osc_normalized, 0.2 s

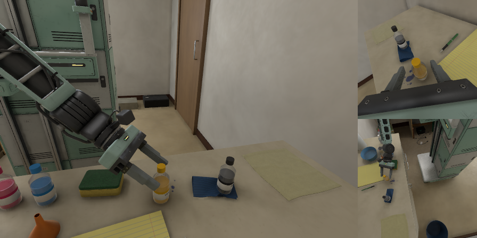R 705 403 879, 36 73 -59, 90 -44 0, 66. Camera 1020 348 1166, -87 27 -42, 28 96 5

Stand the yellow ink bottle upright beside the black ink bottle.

[0.026, 0.047, -0.112, 0.000, 0.000, 0.000, -0.20]
